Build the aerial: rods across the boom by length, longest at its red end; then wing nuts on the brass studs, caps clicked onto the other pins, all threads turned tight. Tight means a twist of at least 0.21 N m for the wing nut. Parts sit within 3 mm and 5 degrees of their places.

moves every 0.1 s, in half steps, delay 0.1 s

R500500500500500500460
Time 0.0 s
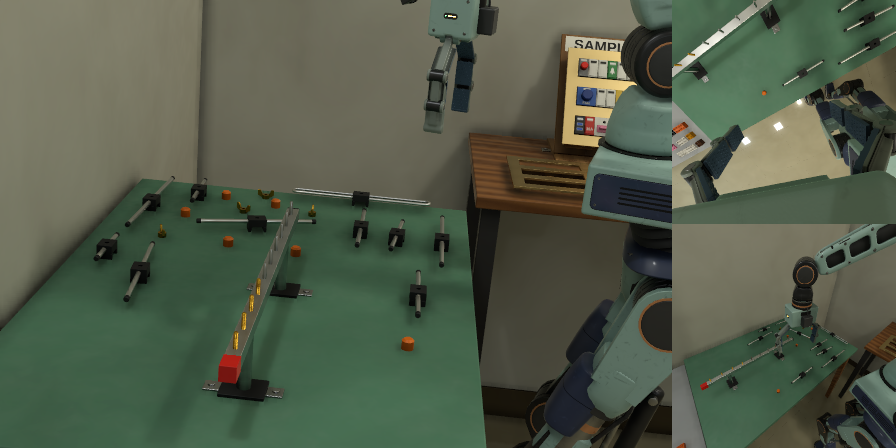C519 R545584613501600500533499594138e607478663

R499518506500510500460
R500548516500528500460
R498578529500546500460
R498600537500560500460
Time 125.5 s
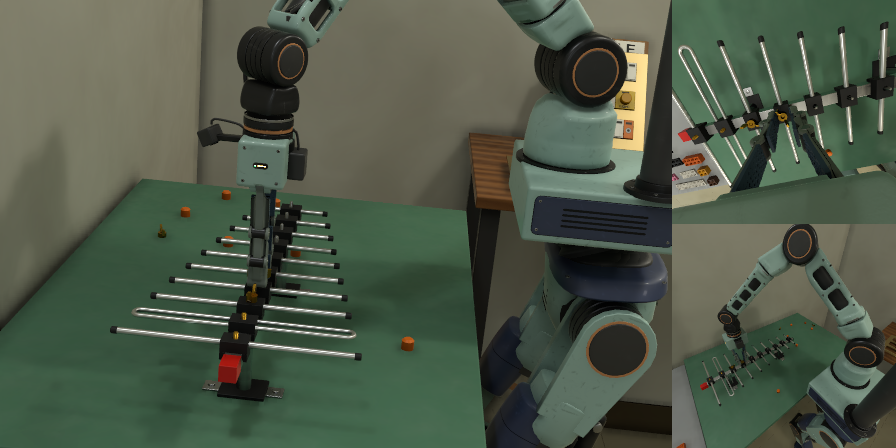C519 R484629575500600500508500600022e532502622

R500480498
R501464496500500500479
R504474479
R502498463
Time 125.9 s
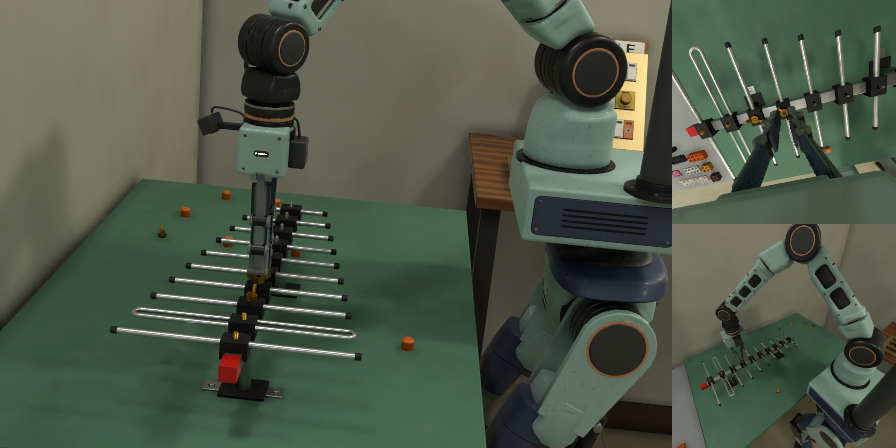C519 R484624573500600500508500600004e534500622

R501516469
R495520489
R477514507
R461506519
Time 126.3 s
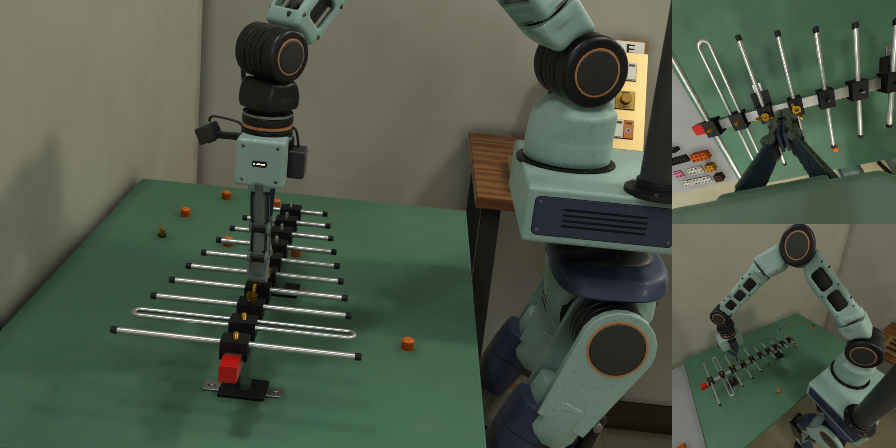C519 R483627569500600500508500600000e532503619

R467502536
R488500550e497492533
R516500554e512480534
R540500540e523472522
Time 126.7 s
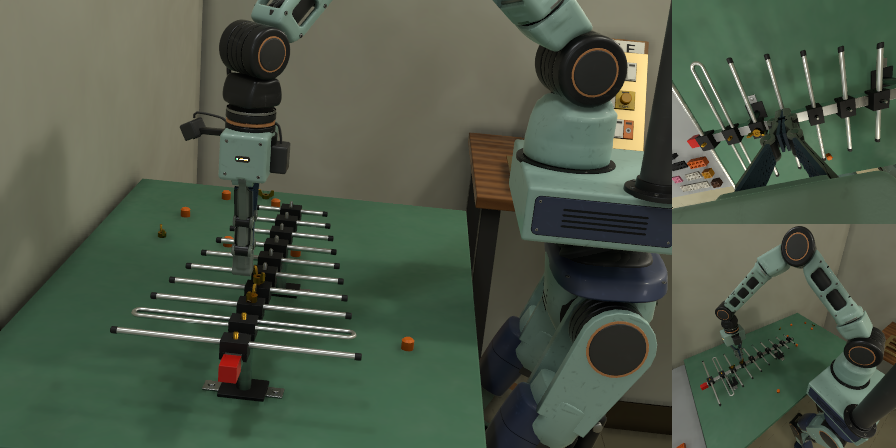C519 R480628578500600500508500600000e531502625

R553500509e528474504
R554500484e522482489
R536500459e509496477
R513500446
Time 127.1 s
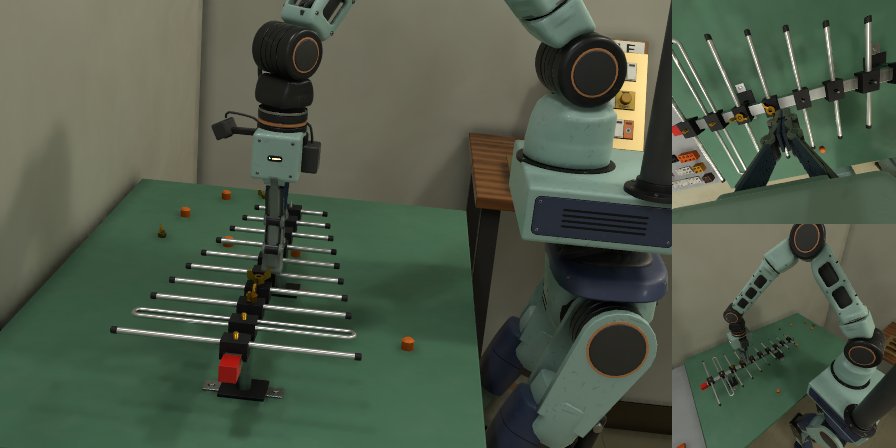C519 R489628577500600500508500600000e535498623

R486502448
R462500459
R446500487
R443500512
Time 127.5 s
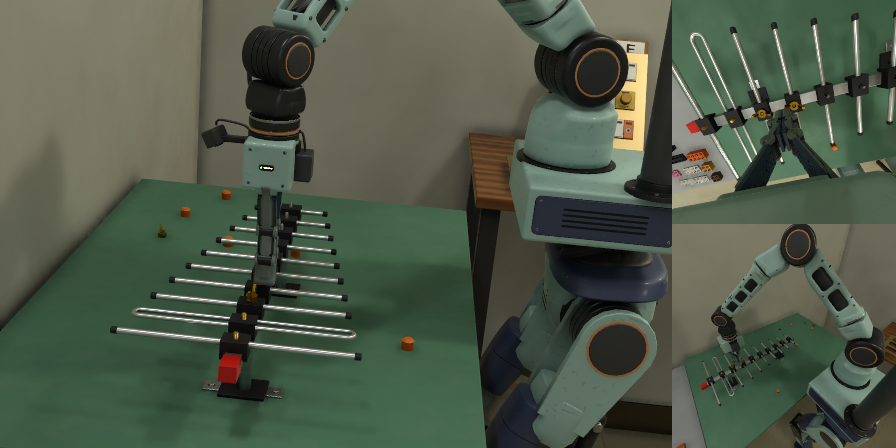C519 R484628568501600500508500600000e531503619

R462502539
R487502554
R514500554
R536500543
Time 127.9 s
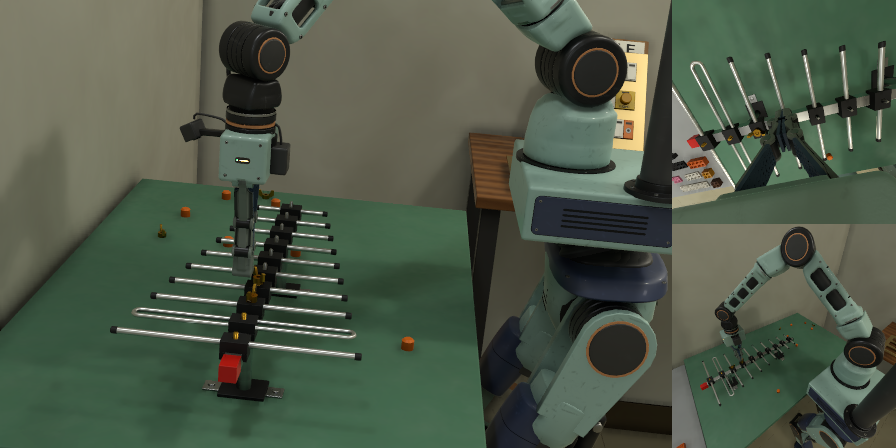C519 R480628578500600500508500600000e531502624

R550500512
R555500488
R539500463
R515500448
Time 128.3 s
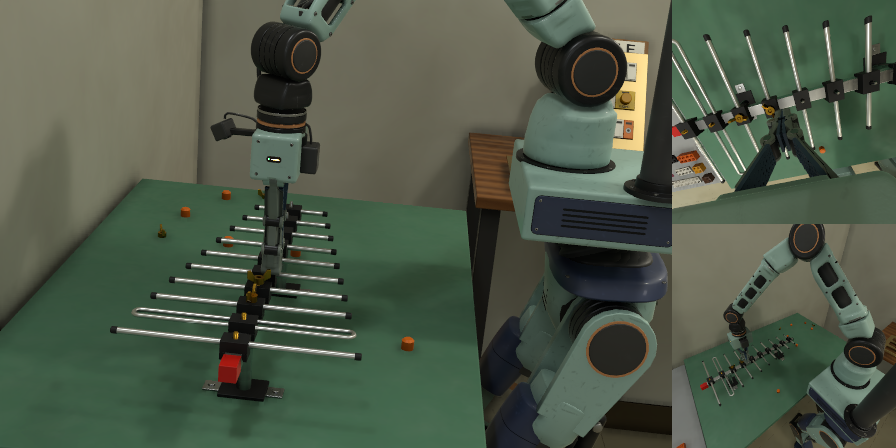C519 R489628577500600500508500600000e536498623

R488502445
R463500455
R448500487
R445500512
